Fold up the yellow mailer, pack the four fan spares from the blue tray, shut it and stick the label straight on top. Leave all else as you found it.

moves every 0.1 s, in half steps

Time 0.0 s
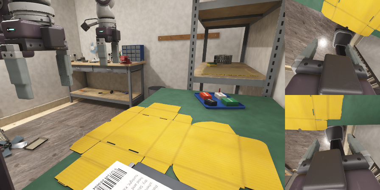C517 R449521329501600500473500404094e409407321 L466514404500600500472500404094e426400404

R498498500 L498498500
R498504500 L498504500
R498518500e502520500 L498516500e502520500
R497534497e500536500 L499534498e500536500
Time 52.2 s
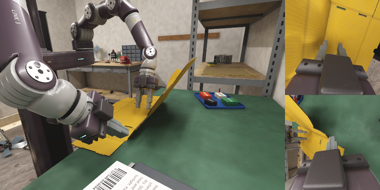C517 R487552334555568549508554416000e422464342 L498561394486593465407500538036e472453442

L491528496505510497500
L497526503
L500516502
hold
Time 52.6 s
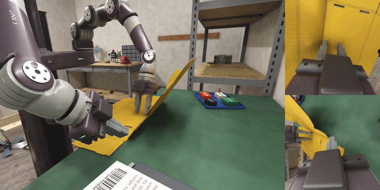C517 R487552334555567549508554416000e422465342 L497565394486593467409501542035e472457440

hold
hold
hold
hold
R523522518
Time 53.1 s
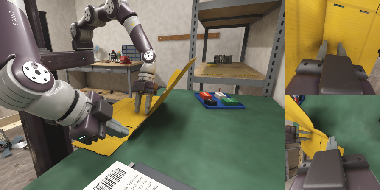C517 R487552334555567549508554416000e422465342 L497565394486594468409501542035e472457440

R543546535 L499514504
R549550544
R540536547498500500500
R516510547491502502500
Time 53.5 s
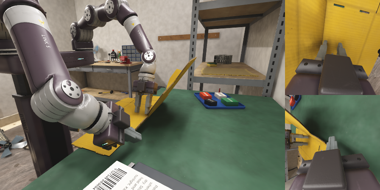C517 R496561342555568549508554416000e428474347 L497565394486593468409501542035e472457440

R489486549485504505500
R470470548480508508500
R462468555481512512500
R468472558484520517500
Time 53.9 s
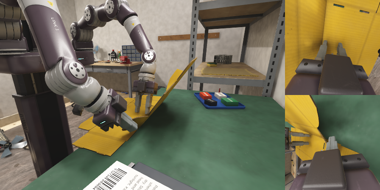C517 R491556352554576536501543410000e430455354 L497565394486594468409501542036e472457440

R477480562489526520500
R489488563496530518500
R501494558503532515500
R514500553510532509500
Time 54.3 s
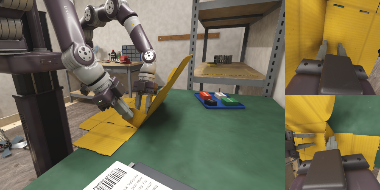C517 R488554363551583523479538410000e433443366 L497565394486593467409501542036e472457440

R527506550512530503500
R544516541507520497500
R552524531501510494500
R541520520499502496500
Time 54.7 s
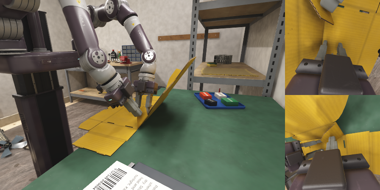C517 R497557372554582517462542418000e438447373 L497565394486593467409501542036e472457440

R517502508
R485468494500498500500
R462434485501496502500
R455412475499492504500
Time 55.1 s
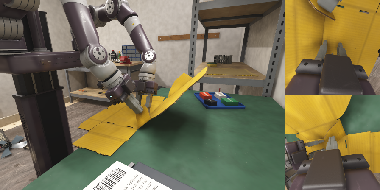C517 R495551372554582518463542417000e436442373 L497565394486593467409501542036e472457440

R456410469497490505500
R453444474495492503500
R450480484494498499500
R449500490492500498500
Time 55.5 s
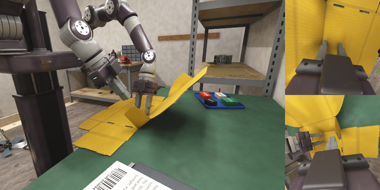C517 R485539367553583518467539414000e427430371 L497565394486593467409501542036e472457440

R447502490492500498500
R428502485491502496500
R411502483487504493500
R409504487483504494500
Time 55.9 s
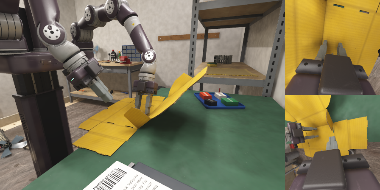C517 R470539363556582510466534412000e420426368 L497565394486593467409501542036e472457440

R418510501484500496500
R443518532486490497500
R467526560486480497500
R479532573487474495500
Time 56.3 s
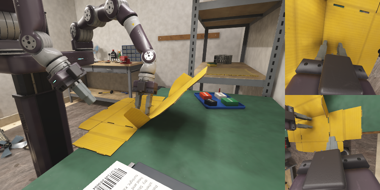C517 R457543369558581505473525407000e419428369 L497565394486593467409501542036e472458440

R482532576487472495500
R482530576487470495500
R482532578487470495500
R482532578489470493500
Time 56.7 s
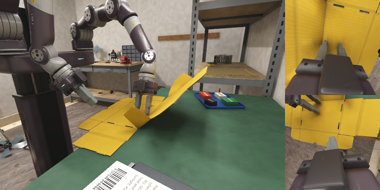C517 R453550385560579509494516401000e426436376 L497565394486593467409501542036e472457440

R482532578489468493500
R479534573491470494500
R477536564493474494500
R473544545495484495500
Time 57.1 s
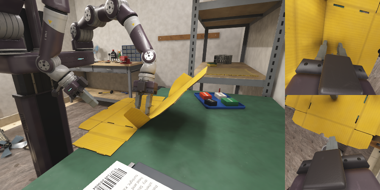C517 R449558400561578516516509402000e433447385 L497565394486593467409501542036e472457440

R467548527
R476532513
Re537532492
Re535516490
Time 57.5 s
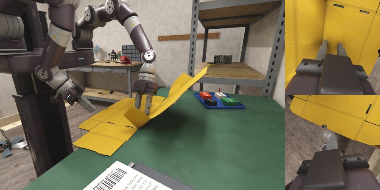C517 R444565404561577517518507402000e435457388 L497565394486593467409501542036e472457440

Re538516488
Re533514489
Re535514490
Re533516489
R502500500
Re533516489
Re533516489
Re533516489
Re533516489
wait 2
